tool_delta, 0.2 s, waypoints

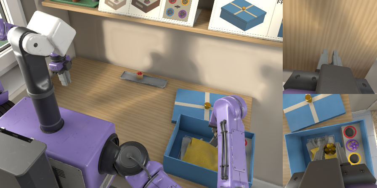R 299 695 629, 16 90 41, 93 0 -36, 34. L -351 729 963, 9 100 -3, -36 1 -93, 16. Base. Camera 841, 1 64 77, 100 -1 0

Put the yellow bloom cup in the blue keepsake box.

R468546484500500500494 L500500500500500501500 B500500500
